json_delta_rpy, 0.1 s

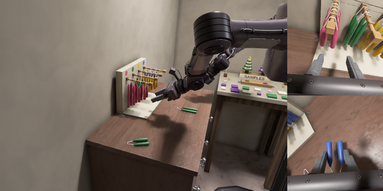R 439 -211 71, 63 6 -78, -43 -81 -41, 39. L 573 86 103, 84 -4 -54, 4 -99 13, 53. Base. Camera 301 953 501, 33 -86 -40, -93 -37 3

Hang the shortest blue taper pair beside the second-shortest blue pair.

{"right": {"position": {"x": 8.1, "y": 6.7, "z": 6.5}, "rotation": {"roll": 6.6, "pitch": -0.6, "yaw": -6.5}, "grip": 0.00}, "left": {"position": {"x": -4.2, "y": 22.3, "z": -1.6}, "rotation": {"roll": -2.4, "pitch": 6.1, "yaw": 1.0}}}
